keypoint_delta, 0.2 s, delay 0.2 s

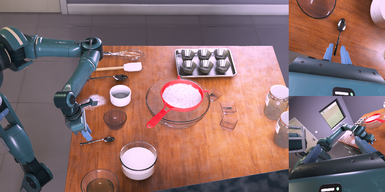R -477 1082 1097, 49 7 87, 81 35 -48, 110. L -197 1394 1236, 34 94 4, 16 -1 -99, 24. Camera 1442, 1 69 72, 100 -1 0

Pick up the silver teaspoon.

R500500500 L502503501500500499500500499
